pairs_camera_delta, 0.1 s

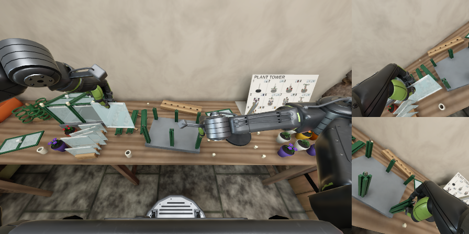R 119 76 553, 1 65 76, 14 -75 64, 6, tips 15 32 124, 16 60 125, 7 45 63, -10 43 56, -22 42 51. L -250 -48 432, 0 65 76, 1 76 -65, 0, tips 15 -41 124, 24 -53 125, 6 -54 125, -10 -43 56, -22 -41 51. Base. Head 0 49. Camera 648, 0 -66 -75

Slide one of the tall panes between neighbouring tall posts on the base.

R: position x=+0 y=+2 z=+2 grip=-6 thumb thumb_x=+2 thumb_y=+24 thumb_z=-9 index index_x=+4 index_y=-22 index_z=-10 middle middle_x=+0 middle_y=+0 middle_z=+0 ring ring_x=+0 ring_y=+0 ring_z=+0 little little_x=+0 little_y=+0 little_z=+0 | L: position x=+0 y=+0 z=+0 rotation rx=+0.0 ry=-0.1 rz=+0.1 thumb thumb_x=+3 thumb_y=-18 thumb_z=-7 index index_x=-3 index_y=+11 index_z=-5 middle middle_x=-1 middle_y=+9 middle_z=-5 ring ring_x=+0 ring_y=+0 ring_z=+0 little little_x=+0 little_y=+0 little_z=+0 | base forward=+0 left=+0 turn_left=+0.0
